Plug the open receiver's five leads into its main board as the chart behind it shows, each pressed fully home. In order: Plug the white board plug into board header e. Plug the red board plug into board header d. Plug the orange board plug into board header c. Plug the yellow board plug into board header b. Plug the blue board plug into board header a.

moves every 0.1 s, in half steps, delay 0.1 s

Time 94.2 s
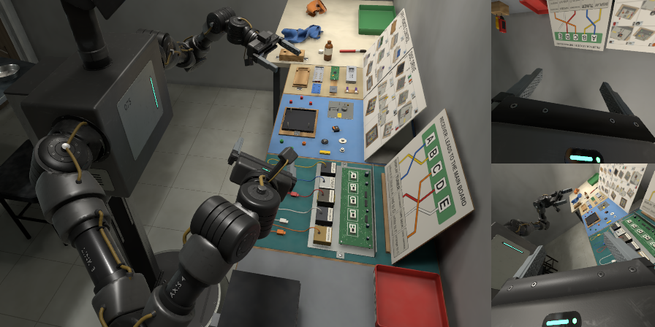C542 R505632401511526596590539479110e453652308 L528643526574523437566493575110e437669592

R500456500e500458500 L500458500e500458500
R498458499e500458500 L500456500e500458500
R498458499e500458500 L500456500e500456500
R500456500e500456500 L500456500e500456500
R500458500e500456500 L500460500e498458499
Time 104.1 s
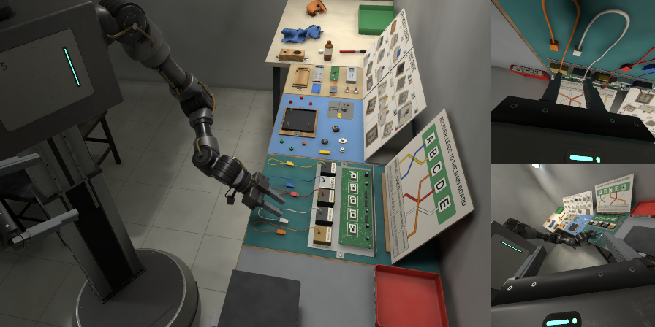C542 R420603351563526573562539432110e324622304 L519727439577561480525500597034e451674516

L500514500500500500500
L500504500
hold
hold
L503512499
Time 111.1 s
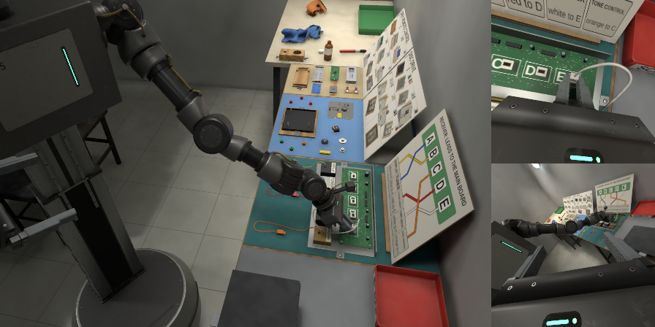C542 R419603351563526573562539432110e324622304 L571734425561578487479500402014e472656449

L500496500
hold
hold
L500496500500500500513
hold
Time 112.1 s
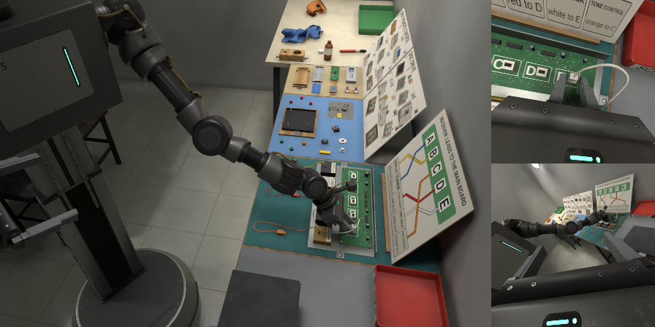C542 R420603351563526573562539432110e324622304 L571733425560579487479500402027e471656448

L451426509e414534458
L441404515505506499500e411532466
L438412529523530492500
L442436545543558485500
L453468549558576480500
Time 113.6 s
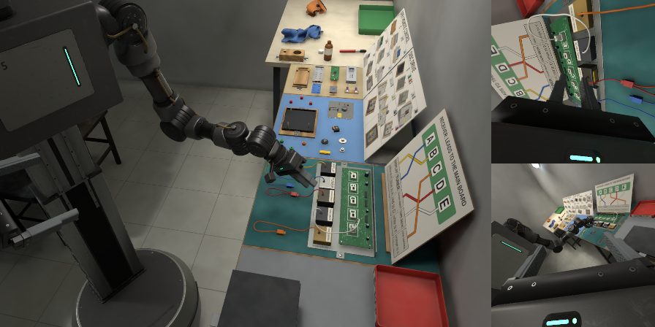C542 R420603351563526573562539432110e324622304 L542712452571568481456564563027e436682499

L474514538574574471500e521458625
L472524541574572471500e521452613
L470534540569566472500
L470550540553548480500
L472562537533530487500
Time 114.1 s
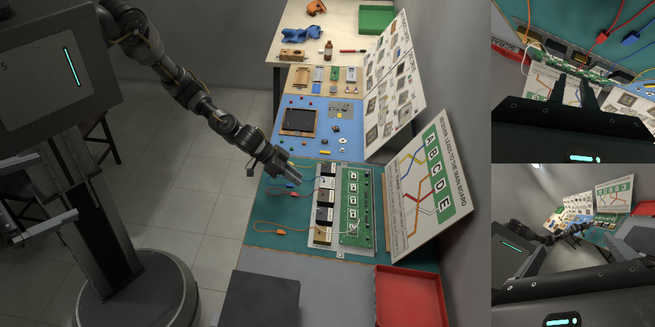C542 R420603351563526573562539432110e324622304 L534718462575562477520511597027e441672529

L479562529517514494500
L486552517
L495534509500500500500
L495520504
L499506502
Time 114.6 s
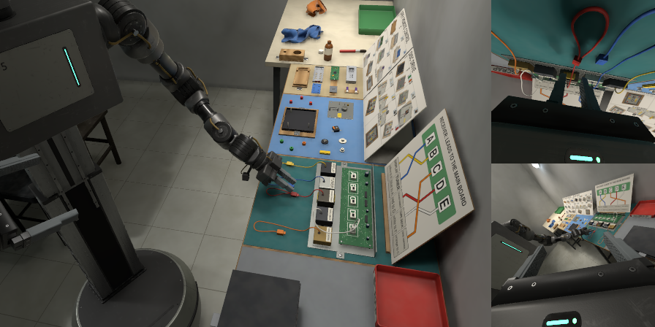C542 R420603351563526573562539432110e324622304 L531731467575562477530500595027e439670533

hold
hold
L504510500500502500500
L507522499
L507530499500504500500
L505532499
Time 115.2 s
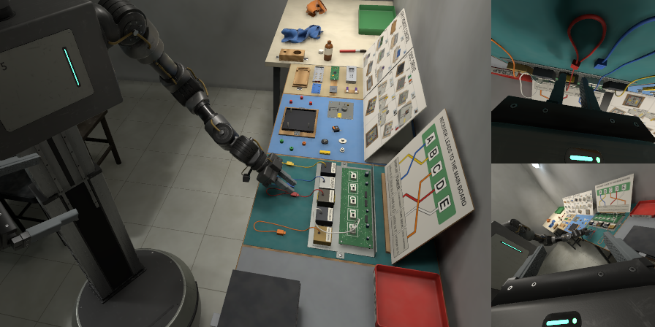C542 R420603351563526573562539432110e324622304 L531734468575562476531500595027e440671532

L503526499
L498518499
hold
L500502500
hold
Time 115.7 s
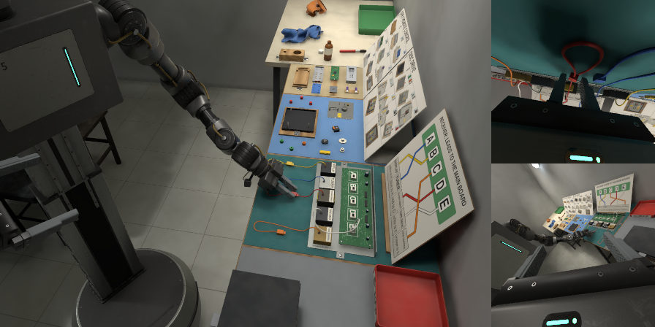C542 R420603351563526573562539432110e324622304 L532739467575562475532500595027e440672530

L500500500500500500473
hold
hold
hold
hold
hold
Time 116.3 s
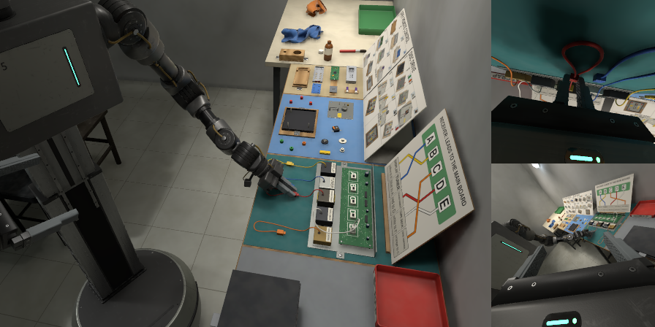C542 R420603351563526573562539432110e324622304 L532739467575562475532500595014e440672530

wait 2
L503474499e496496507
L505446499
L514414496496496502500
L521396491488490505500
L533402482464470514500
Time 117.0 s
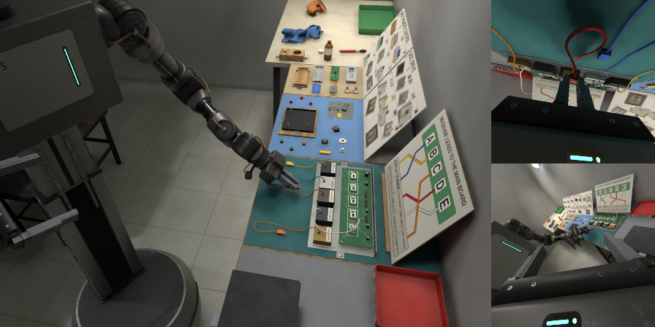C542 R420603351563526573562539432110e324622304 L533726467575562475530502595014e441670533

L543426474443448523500e502526453
L545454470430434529500e492548417
L542472471425428531500e490550396
L541486473425426531500e492546385
L542492471426424529500e498536374
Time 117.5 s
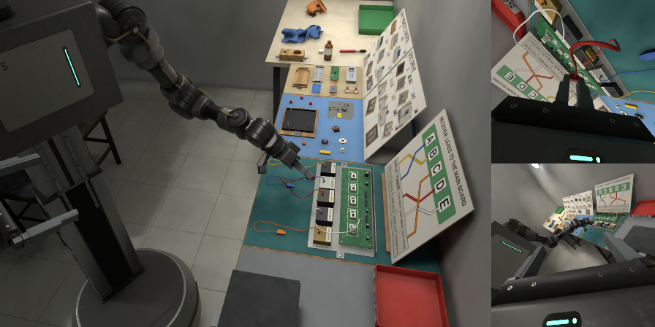C542 R420603351563526573562539432110e324622304 L544712460572566478476553581014e441676521

L542496471429422528500e504528369
L542496471429422528500
L542498471430422527500
L542498471431422525500
L542498471432420523500
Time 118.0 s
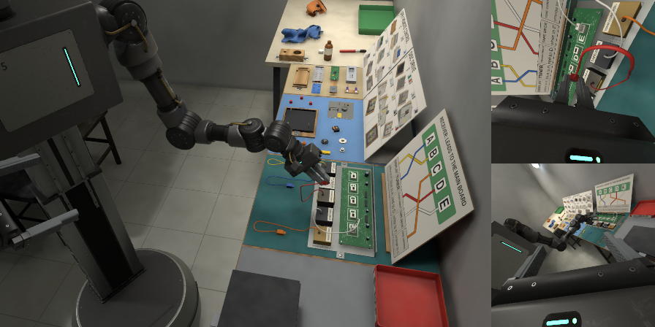C542 R420603351563526573562539432110e325622304 L555711452568571482428569502014e443681488

L543498474432418523500
L543502474433418524500e543462396
L544508472435418525500
L545518470439418523500
L548530472443424518500
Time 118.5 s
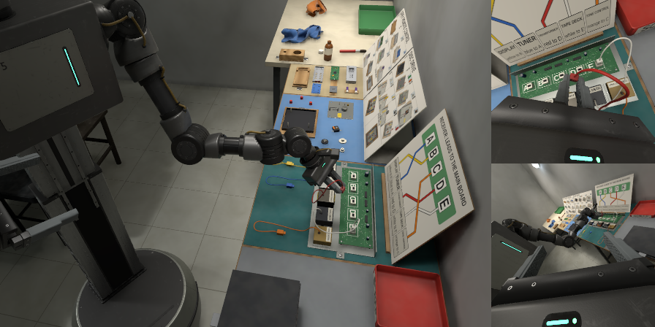C542 R420603351563526573562539432110e324622304 L566712444563576485447528420014e452674460

L543548476458444513500
L537562484476466509500
L525562493491484504500
L514552499497494501500
L505532503
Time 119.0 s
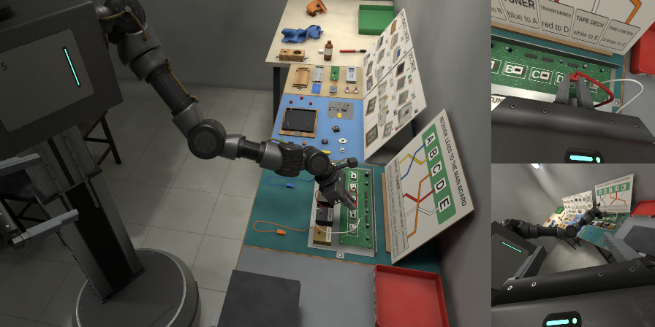C542 R420603351563526573562539432110e324622304 L574726439561578487479500402014e466662451

L502516504
L501506503
L501502503
hold
hold
hold
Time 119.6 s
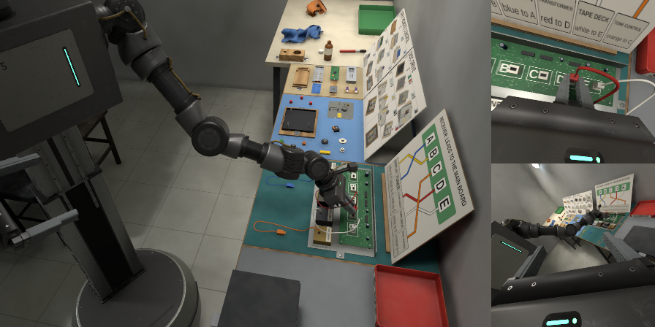C542 R420603351563526573562539432110e324622304 L575729439561578487479500402014e469661453

L499504502
L497510501
L500514500
L500512500
L500508500
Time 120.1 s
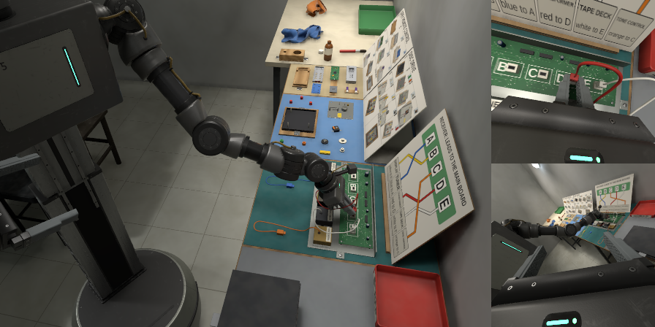C542 R420603351563526573562539432110e324622304 L575731439561578487479500402014e469661453

L500508500
L500510500
L502512501
L502514501
L502516501
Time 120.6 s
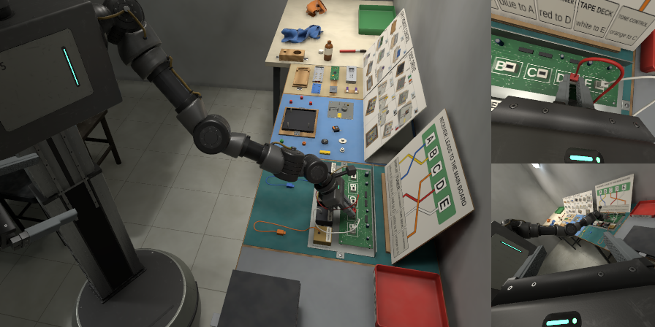C542 R419603351563526573562539432110e324622304 L575732439562578487479500402014e470661454

L502518501
L500520500
L500524500
L500526500
L500524500
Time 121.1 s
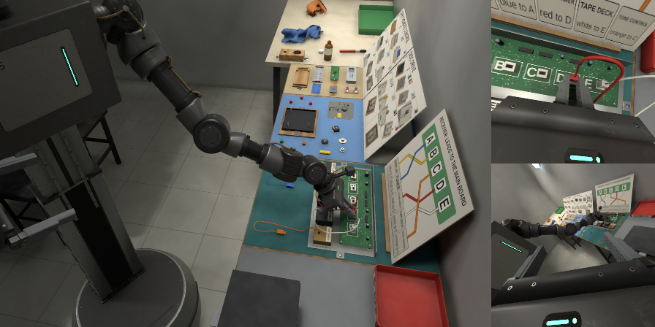C542 R419603351563526573562539432110e324622304 L575733439563577487479500402014e470660455

L500518500
L500512500
L500506500
L500500500
L500498500
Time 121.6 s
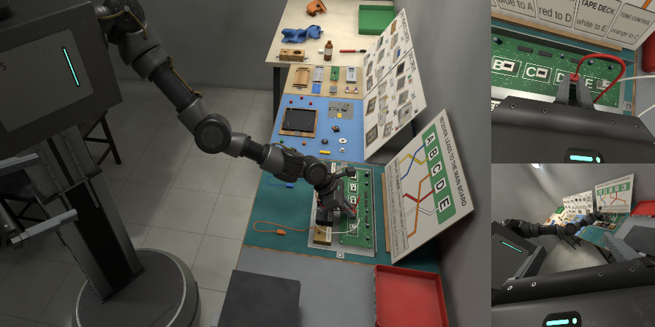C542 R420603351563526573562539432110e324622304 L575734439562577487479500402014e470661455

L500496500
hold
hold
L500496500500500500513
hold
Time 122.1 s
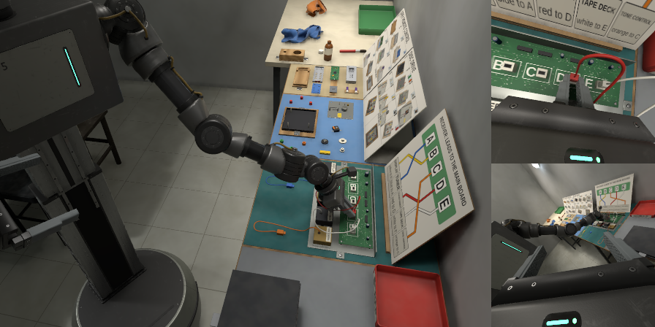C542 R420603351563526573562539432110e324622304 L575734439561578487479500402014e470660455

hold
hold
L496498500
L485482503
L469460506
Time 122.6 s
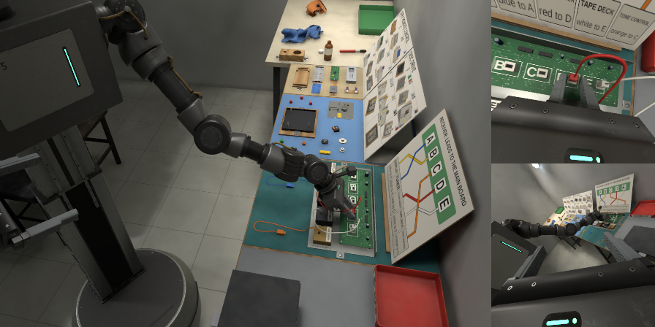C542 R420603351563526573562539432110e324622304 L574732439561578487479500402027e470661454

L453428510e426532465
L441404510504506498500e421532469
L432412503523530492500e419542497
L428440493545556486500e420552535
L433470487559572481500e429554563
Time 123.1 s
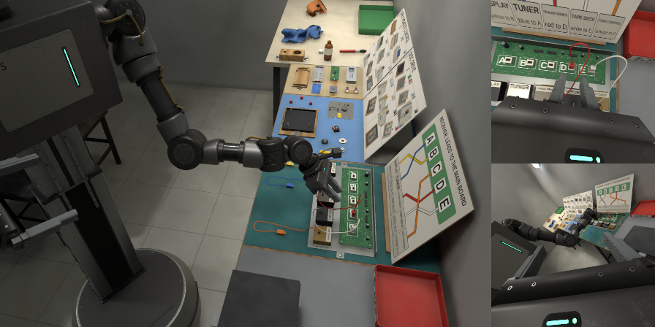C542 R419603351563526573562539432110e325622304 L560713441562577486466511407027e452669449

L445488487566580478500e445548581
L451500488570582478500e458540594
L451502486570582478500
L451504486572580479500
L453504485570578478500
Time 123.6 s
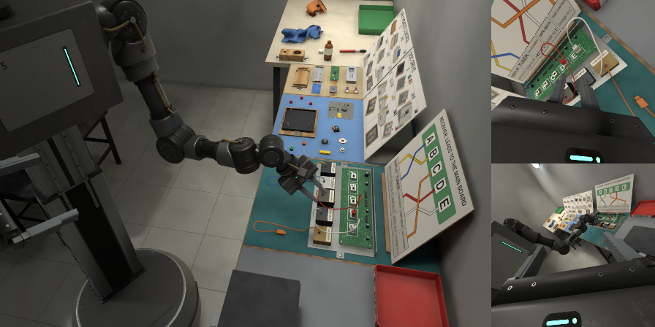C542 R420603351563526573562539432110e324622304 L546711438567573486427562471027e439681470

L453504485573578477500
L453504485574578475500e522494602
L453506485576576476500
L453506485576574476500
L454510488576572476500
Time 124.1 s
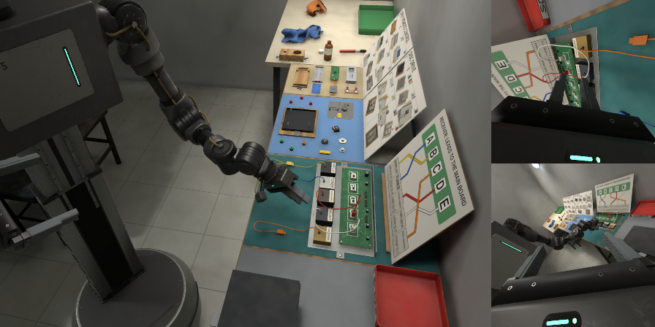C542 R420603351563526573562539432110e324622304 L533712433573567484460561569027e447679502

L455516486576570476500e557468549
L453526485576568476500e550472526
L452536487572562479500
L454552488556548483500
L459564488536530489500
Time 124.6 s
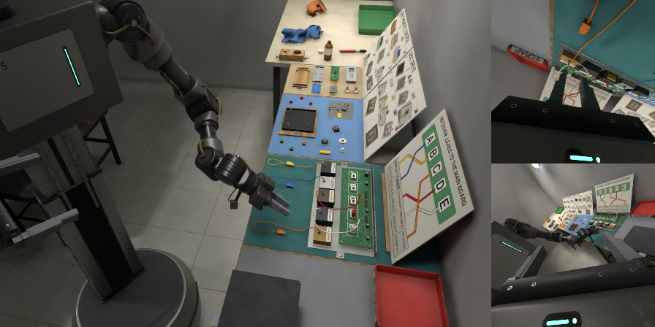C542 R420603351563526573562539432110e324622304 L522718430576562483513511598027e457673508

L468562491516514496500
L479550493
L489534496
L492518498
L497506501
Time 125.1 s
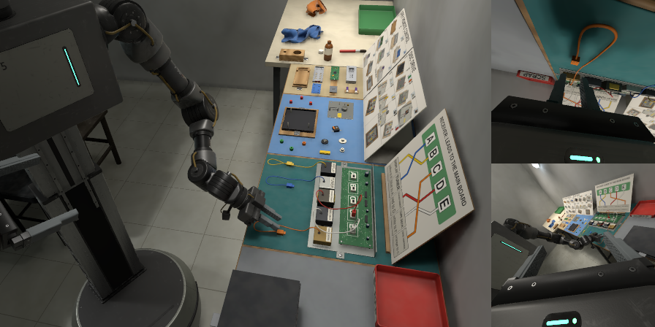C542 R420603351563526573562539432110e324622304 L516731428577562482523500597027e454675505

hold
hold
L505512499
L511524497
L512530495
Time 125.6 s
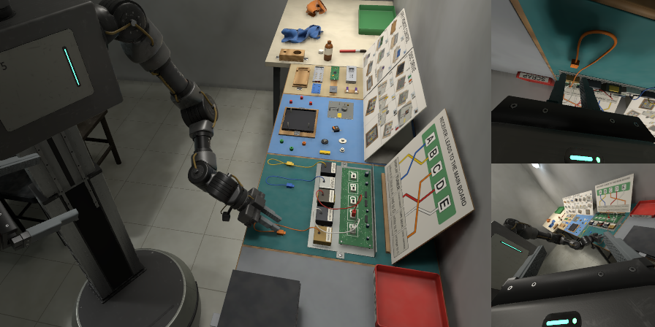C542 R420603351563526573562539432110e324622304 L516733428577562482523500597027e454676504

L506530497
L502524497
L500518500
hold
hold
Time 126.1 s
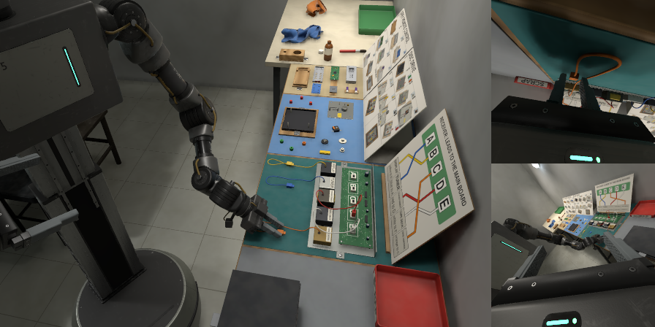C542 R420603351563526573562539432110e324622304 L517739428577562482523500597027e453677501

L500500500
L500500500500500500473
hold
hold
hold
hold
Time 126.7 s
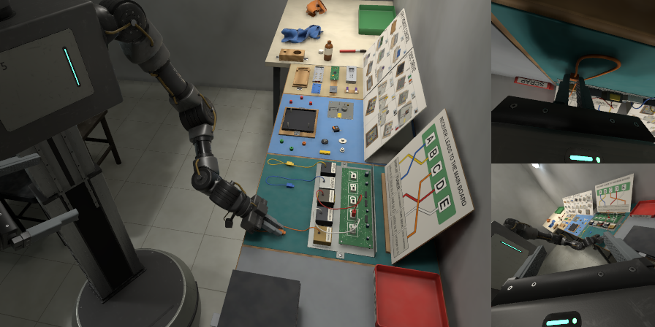C542 R420603351563526573562539432110e324622304 L517739428577562482523500597014e453677501

hold
L503476499
L504450500
L511418501
L519400504497496501500
L540398514478480506500
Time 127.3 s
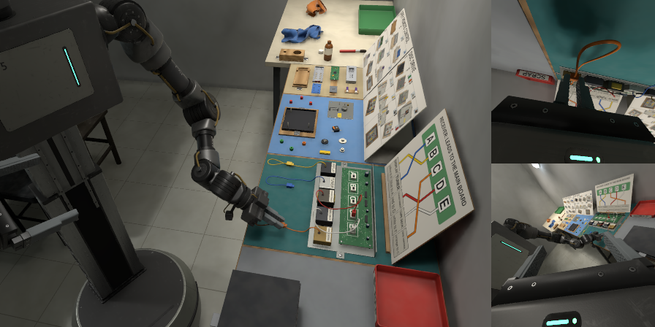C542 R420603351563526573562539432110e324622304 L519724428577562482522501598014e458673505

L559414522458464513500e503494523
L565442528441448519500e472512512
L561468530430440522500
L555488529427434523500
L553494528427432523500
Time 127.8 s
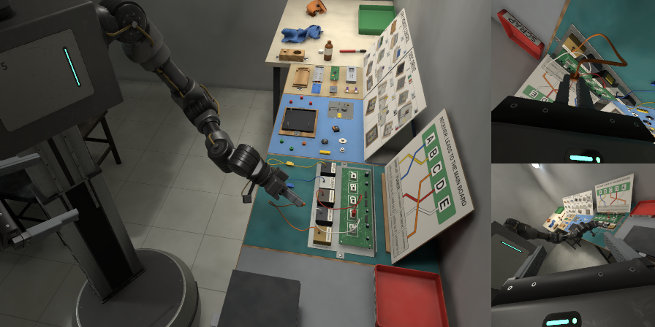C542 R420603351563526573562539432110e324622304 L533711434574566483481544588014e454675507

L551498527428430521500
L553498528430430522500e455524410
L553498528430428522500
L551498527432428523500
L552498530433426521500
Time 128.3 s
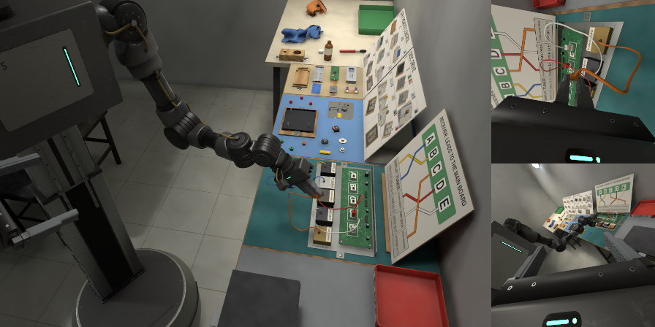C542 R420603351563526573562539432110e324622304 L547711440569571484432571518014e442682488

L553498528434426520500
L553498528435424521500
L553498528437424522500e543466412
L553500528437424522500
L555506529438422520500
